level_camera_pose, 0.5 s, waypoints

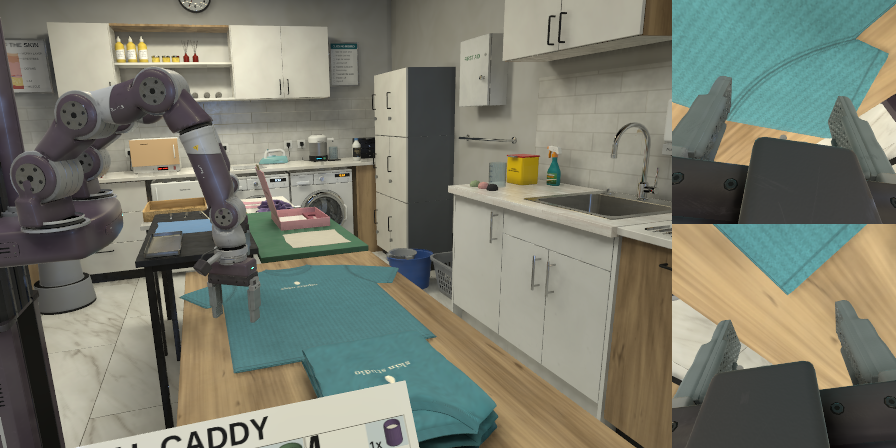R -235 413 960, -1 100 0, 95 1 -30, 81. L -335 413 1419, 0 100 0, -63 0 -78, 82. Base. Camera 1346, -1 22 97, 100 4 0
R441603490499600500595501470081 L416603605500600500437500422082 B500500500

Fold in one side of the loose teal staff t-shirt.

R454617494500600500600500506078 L420616628501600500413501450079
